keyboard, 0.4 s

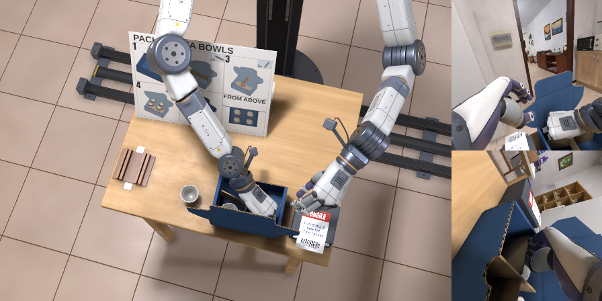R 24 1433 281, -12 85 -51, 88 -15 -45, 0, tips 15 42 124, 23 52 125, 6 54 125, -10 43 56, -22 42 51. L 116 1224 300, -62 77 -17, 29 42 86, 23, tips 15 -28 124, 24 -66 126, 7 -66 125, -10 -40 66, -21 -39 59. Base. Camera 1478, -5 94 33, 100 5 0

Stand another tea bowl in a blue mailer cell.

R> z3 thumb -2 -24 9 index 2 14 4 middle 1 14 6 L> x1
